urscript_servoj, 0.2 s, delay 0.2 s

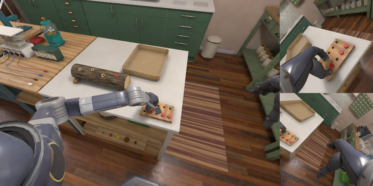R joints 72 90 -52 122 82 -98 46, 402 -259 364, 0 0 -100, 100 0 0, 96, tips 15 -12 123, 21 106 124, 4 106 125, -13 107 122, -28 104 102. L joints 41 57 -97 96 33 -58 42, 506 69 63, 0 0 -100, -92 40 0, 35, tips 14 -22 124, 23 -72 125, 6 -72 125, -10 -40 66, -21 -39 59. Torso joints 633. Camera 108 20 670, 62 18 -76, 27 -96 0
servoj([1.2519, 1.5721, -0.9003, 2.1270, 1.4350, -1.7118, 0.8001]) # right
rq_move(0) # right
set_thumb([0.015, -0.012, 0.123]) # right
set_index([0.021, 0.106, 0.124]) # right
set_middle([0.004, 0.106, 0.125]) # right
set_ring([-0.013, 0.107, 0.122]) # right
set_little([-0.028, 0.104, 0.102]) # right
servoj([0.7139, 1.0018, -1.6918, 1.6721, 0.5748, -1.0048, 0.7314]) # left
rq_move(161) # left
set_thumb([0.014, -0.022, 0.124]) # left
set_index([0.023, -0.072, 0.125]) # left
set_middle([0.006, -0.072, 0.125]) # left
set_ring([-0.010, -0.040, 0.066]) # left
set_little([-0.021, -0.039, 0.059]) # left
set_torso([0.633])

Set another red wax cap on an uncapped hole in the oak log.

servoj([0.7225, 0.9683, -1.7372, 1.6283, 0.5321, -0.9457, 0.7409]) # left
rq_move(193) # left
set_thumb([0.015, -0.028, 0.124]) # left
set_index([0.023, -0.065, 0.125]) # left
set_middle([0.006, -0.064, 0.125]) # left
